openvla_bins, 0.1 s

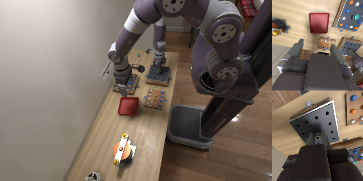R 164 -149 975, 12 58 80, -46 75 -48, 27. L -46 -20 713, 12 58 80, 27 -80 54, 94. Base. Camera 800, -12 -58 -80

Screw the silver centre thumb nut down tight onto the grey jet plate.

128 128 128 133 155 164 1 128 128 128 128 128 128 255 128 128 128
